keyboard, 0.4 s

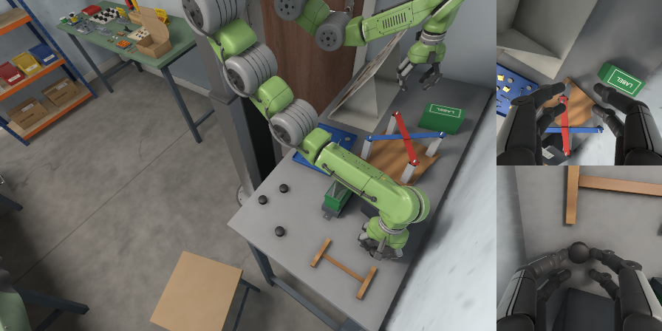R 240 801 274, 0 100 0, -84 0 54, 29, tips 18 -23 147, 18 23 147, -18 22 146, -18 -21 146. L 453 616 746, 0 100 0, 99 0 -11, 42, tips 19 29 146, 18 -29 147, -18 -29 147, -18 29 147. Base. Camera 817, -14 78 61, 98 18 0

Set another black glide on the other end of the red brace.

R> a11 r22 s16 e2 x20 thumb 0 34 -19 index 0 -46 -31 middle 0 -45 -29 ring 0 45 -30 L> a8 s6 e1
